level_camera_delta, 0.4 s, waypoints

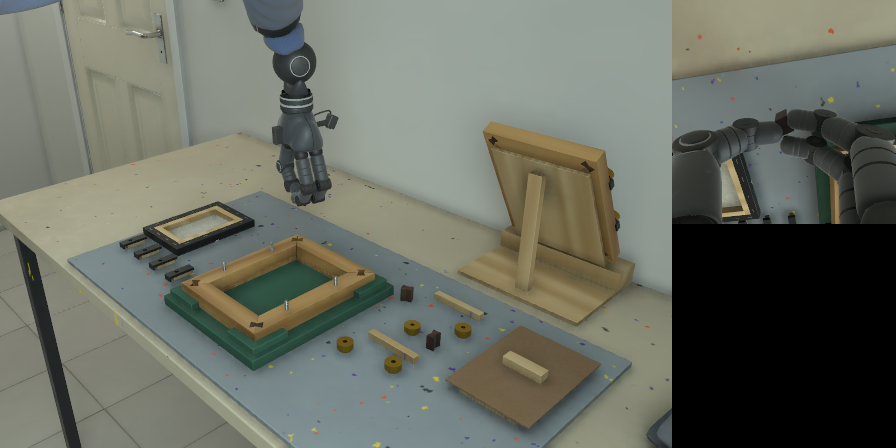R -73 533 1192, 1 100 1, 52 0 -86, 0, tips 0 -13 159, 15 11 161, -15 7 159. Base. Camera 614, -1 44 90, 100 1 0

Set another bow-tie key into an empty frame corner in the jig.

R561500364499469501501t500504498i500494498m500500500
